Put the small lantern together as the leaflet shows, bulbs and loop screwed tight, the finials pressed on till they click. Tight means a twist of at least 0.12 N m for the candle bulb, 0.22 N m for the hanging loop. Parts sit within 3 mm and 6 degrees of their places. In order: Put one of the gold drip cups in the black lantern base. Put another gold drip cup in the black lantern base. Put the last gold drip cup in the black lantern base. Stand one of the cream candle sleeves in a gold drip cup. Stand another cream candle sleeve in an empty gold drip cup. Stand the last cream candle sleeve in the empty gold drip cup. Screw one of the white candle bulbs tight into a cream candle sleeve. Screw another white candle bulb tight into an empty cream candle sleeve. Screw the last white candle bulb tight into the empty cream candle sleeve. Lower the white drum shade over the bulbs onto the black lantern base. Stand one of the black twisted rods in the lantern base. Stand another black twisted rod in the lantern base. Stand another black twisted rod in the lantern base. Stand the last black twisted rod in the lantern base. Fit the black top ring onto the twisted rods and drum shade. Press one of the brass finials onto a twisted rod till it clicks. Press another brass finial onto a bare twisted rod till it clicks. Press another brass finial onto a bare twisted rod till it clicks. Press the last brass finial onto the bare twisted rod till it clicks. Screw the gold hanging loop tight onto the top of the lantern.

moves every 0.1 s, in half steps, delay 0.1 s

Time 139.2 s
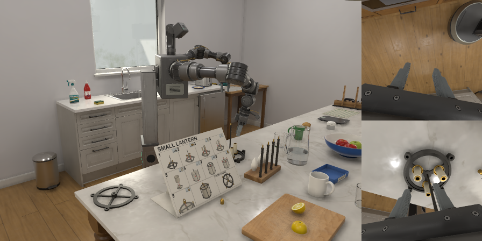C516 R586632653477597505478499402050e570534608 L595601856500600500405500469050e537516865

R524500471497572496500
R526500470497572496500
R528502470497572494500
R526504470497570494500
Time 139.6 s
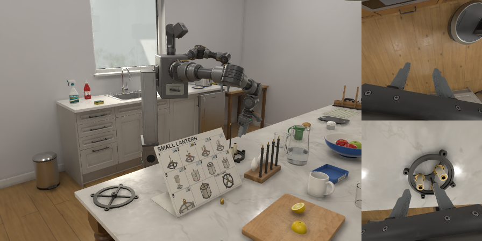C516 R591632647484598513434499425050e564536601 L595601856500600500405500469050e537516865

R528502470496572497500e473502477 Le500500500
R528500470496572497500e477502481
R528500470496572499500e483500482
R526502466494572499500
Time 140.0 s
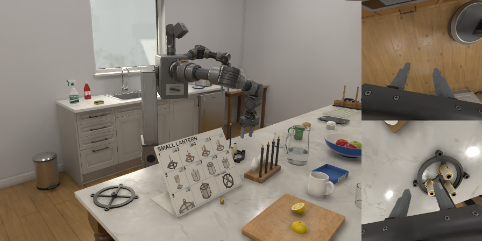C516 R596632641494599515407500464050e558537596 L595601856500600500405500469050e537516865

R526502466494572501500
R526502466494572501500
R528502466494572501500
R526502466494572501500
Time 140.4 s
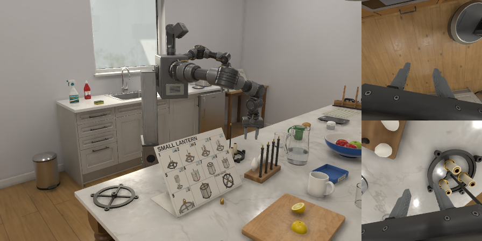C516 R602633634501599513401499513050e556538594 L595601856500600500405500469050e537516865

R526500466494572501500
R524500469496572501500
R524502467496572501500e506496501
R526502466496572503500e509496507
